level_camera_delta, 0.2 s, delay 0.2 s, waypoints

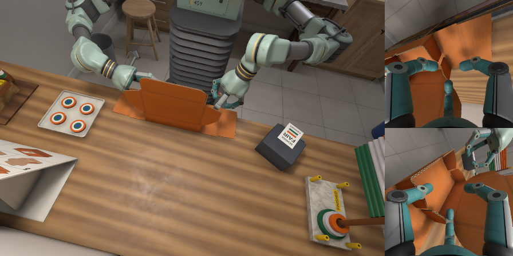R -76 547 440, 89 41 -21, 4 -51 -86, 69, tips 0 -43 144, 36 21 144, -36 24 145. L 153 543 406, -29 95 -8, 96 28 -7, 44, tips 0 30 132, 26 -15 133, -26 -15 133. Base. Camera 633, 9 87 49, 99 -11 0

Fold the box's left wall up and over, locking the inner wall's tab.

R501516500501500499512t500493500i500500500m484493499 L573546510512485528499t500501501i500500500m500500500 B500500500
